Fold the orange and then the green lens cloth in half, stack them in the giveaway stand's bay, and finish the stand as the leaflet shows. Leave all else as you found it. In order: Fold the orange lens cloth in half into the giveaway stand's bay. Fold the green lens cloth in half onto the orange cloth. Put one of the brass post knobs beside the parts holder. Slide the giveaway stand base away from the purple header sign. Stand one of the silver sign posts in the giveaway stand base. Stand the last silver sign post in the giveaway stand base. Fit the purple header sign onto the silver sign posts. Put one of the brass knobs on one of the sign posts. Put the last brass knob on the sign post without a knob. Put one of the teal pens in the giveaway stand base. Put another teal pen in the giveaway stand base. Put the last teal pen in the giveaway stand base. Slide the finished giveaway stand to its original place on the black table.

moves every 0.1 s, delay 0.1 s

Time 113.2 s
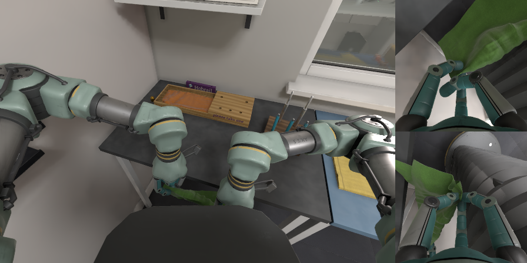C547 R523629289492597478468477408001t500489648i506504645m495504644e596575313 L481626308495599484592499461014t500472602i506499645m491495647e417548320 E499547

R499509492497500501500 L499509495
R499509492497500501500e503507496 L499509495499500500500t500500501
R499509491496499501500e502507496 L499509495t500499502
R499509491e502507496 L499508495498500501500
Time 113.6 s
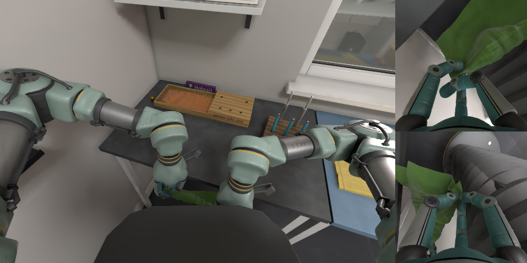C547 R522632288491597477468475409001t500488648i506503644m495504644e596577312 L481629307494598483592498461013t500472601i506499645m491495647e418551320 E499547

R499509491e502508496 L499507495
R499508492497500500500e502507497 L499506496
R500505493497500500500 L499504497t500501499
R500503493 L499502497t500501498
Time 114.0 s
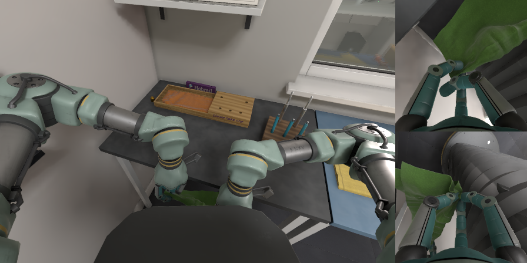C547 R523636288491596474469473409001t500487648i507503645m494503644e597580312 L482633305494598481592498462014t500471603i506499645m491495647e419554319 E499547

hold
hold
hold
L500498499t500500501
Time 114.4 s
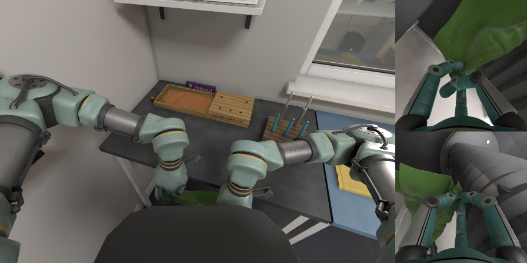C547 R523636288491596474469472409002t500487648i507503645m494503644e598580312 L482634305494598481592498462013t500472601i506499645m491495647e419554319 E499547

R499498495 L500496500t500499502
R500497497499500500500 L500492501
R501494500501500499500 L501486502501500499500
R502491503502500499500 L501480503502500499500
R502488506503500498500 L502474503503500499500t500500499
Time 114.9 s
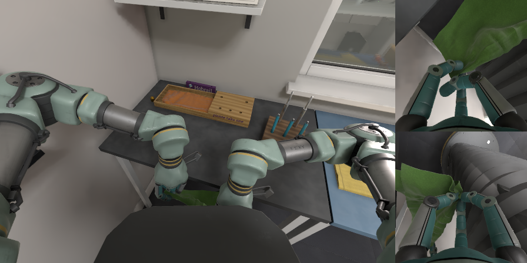C547 R524635288491596475469473409001t500488648i506503644m495503644e598579312 L482631306494598481592498462014t500471603i506499645m491495647e419553319 E499547

R502485507504500498500 L502470504504500499500t500501498
R502482508505500498500 L502466503504500498500
R501480509506500498500 L502462502504500498500
R501478509506500497500 L502460501504500498500
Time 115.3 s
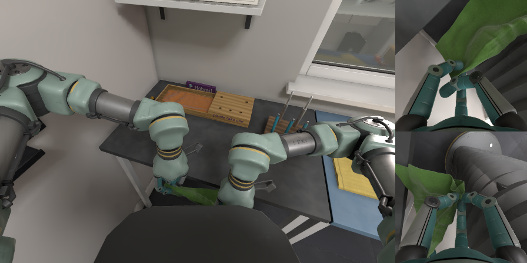C547 R524631292493598479468478408000t500490647i506504644m495504644e598575314 L483622308496599485592498462013t500472601i506499645m491495647e419547320 E499547

R501476510507500497500 L503460503505500498500t500500501
R502476513507500497500 L503462507505500499500t500499502
R503474517507500497500 L503466512505500499500
R505473521507500497500 L503471519505500498500
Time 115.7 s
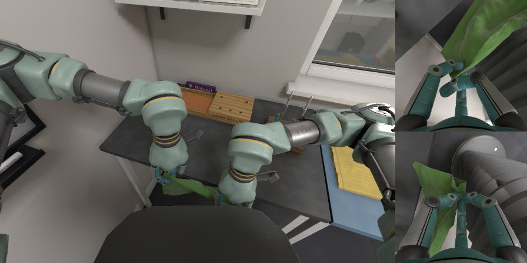C547 R525624296496599487468486406000t500490647i506505644m495504644e596568317 L484609310497600491592499462014t500472602i506499645m491495647e417538318 E499547

R506472525508500498500 L503478524505500498500
R507473527508500498500 L503485528505500498500t500501499
R507476527507500498500 L504492529505500499500t500501498
R506481523506500498500 L503496525504500499500
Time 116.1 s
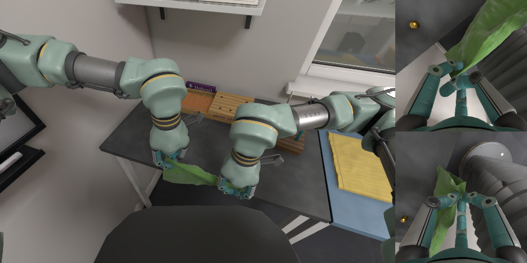C547 R527615304498600495468495406000t500490647i506505644m495504644e597559318 L485603318500600496592499461014t500472602i506499645m491495647e417532317 E499547

R505487517504500498500 L502498518503500499500
R503492509 L501499510
Lt500500501
L500499500501500500500t500499502
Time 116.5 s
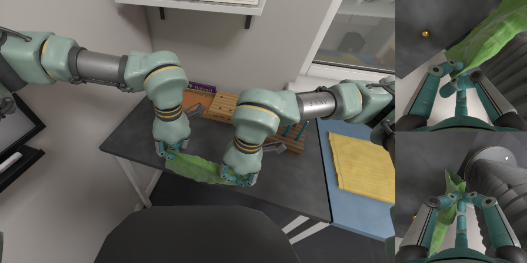C547 R529611310500600500468500405000t500490647i506505644m495504644e598553317 L486602324500600499592499462013t500472601i506499645m491495647e417531317 E499547

L500499499
hold
hold
Lt500501499
